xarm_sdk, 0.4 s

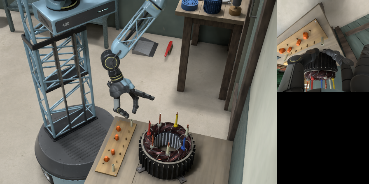R 527 38 903, 42 7 -90, -5 100 5, 21, tips 0 -24 176, 30 124 157, 0 21 178, -30 125 157. Base. Camera 1484 -677 2140, -57 46 -68, 62 78 1
arm.set_servo_cartesian([527.0, 38.0, 902.7, 176.7, 25.2, -178.7])
arm.set_gripper_position(118)
arm.move_thumb(0.0, -23.6, 175.9)
arm.move_index(30.3, 124.4, 157.3)
arm.move_middle(0.0, 20.8, 178.2)
arm.move_ring(-30.3, 124.6, 157.1)
base.move(0.0, 0.0, 0.0)

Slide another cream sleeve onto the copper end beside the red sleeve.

arm.set_servo_cartesian([528.5, 38.8, 886.9, 176.6, 25.3, -178.7])
arm.set_gripper_position(119)
arm.move_thumb(0.0, -24.0, 175.9)
arm.move_index(30.3, 124.6, 157.3)
arm.move_middle(0.0, 21.7, 178.1)
arm.move_ring(-30.3, 124.5, 157.4)
base.move(0.1, 0.0, 0.0)
